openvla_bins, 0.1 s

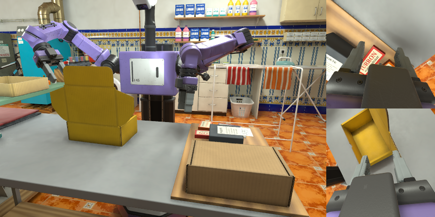R -413 -125 873, 56 82 -11, -56 28 -78, 50. L 86 -3 871, -9 99 13, -26 -15 95, 65. Base. Camera 1166, 0 -96 -27

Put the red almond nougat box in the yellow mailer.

128 130 120 125 116 122 137 140 128 128 130 142 128 185 128 128 128
